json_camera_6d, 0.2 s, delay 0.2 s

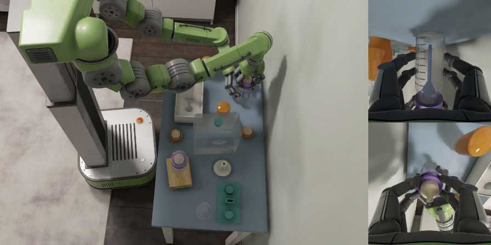R 262 -173 1468, -1 42 91, -98 15 -8, 35, tips 19 -24 145, 18 27 147, -18 28 147, -18 -27 146. L 260 -138 1549, 43 90 7, 87 -43 22, 52, tips 18 34 146, 18 -34 146, -18 -33 146, -18 33 146. Base. Camera 1407, 1 -42 -91
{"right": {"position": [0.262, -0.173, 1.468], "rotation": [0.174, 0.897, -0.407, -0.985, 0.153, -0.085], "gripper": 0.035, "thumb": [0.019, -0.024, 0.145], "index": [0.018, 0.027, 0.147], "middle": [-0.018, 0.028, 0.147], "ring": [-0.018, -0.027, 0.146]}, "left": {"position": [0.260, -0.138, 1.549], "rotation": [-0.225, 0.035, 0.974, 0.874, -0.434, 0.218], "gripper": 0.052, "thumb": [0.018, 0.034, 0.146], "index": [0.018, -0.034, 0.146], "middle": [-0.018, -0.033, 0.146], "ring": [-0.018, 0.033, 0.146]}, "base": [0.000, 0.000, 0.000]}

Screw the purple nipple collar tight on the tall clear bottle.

{"right": {"position": [0.262, -0.172, 1.470], "rotation": [-0.668, 0.673, -0.318, -0.744, -0.610, 0.271], "gripper": 0.020, "thumb": [0.018, 0.000, 0.135], "index": [0.018, -0.012, 0.128], "middle": [-0.018, -0.011, 0.129], "ring": [-0.018, 0.012, 0.128]}, "left": {"position": [0.261, -0.138, 1.549], "rotation": [-0.221, 0.032, 0.975, 0.874, -0.437, 0.212], "gripper": 0.037, "thumb": [0.018, 0.015, 0.141], "index": [0.018, -0.008, 0.139], "middle": [-0.018, -0.009, 0.140], "ring": [-0.018, 0.008, 0.139]}, "base": [0.000, 0.000, 0.000]}
